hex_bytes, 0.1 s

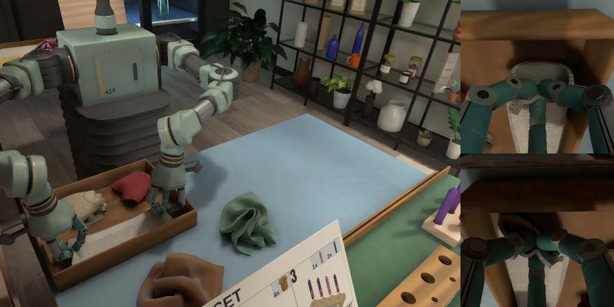R -339 662 573, 14 99 11, -13 -9 99, 5, tips 0 -11 144, 8 3 144, -10 5 144. L -141 662 725, -13 99 -11, 92 8 -39, 4, tips 0 10 144, 8 -5 144, -9 -5 144. Base. Camera 712, 3 54 84, 100 -6 0

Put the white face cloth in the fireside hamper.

8047FD81F800800800FFF800800800800800800800800800807804821800800800FFF800800800800800800800800800800800800
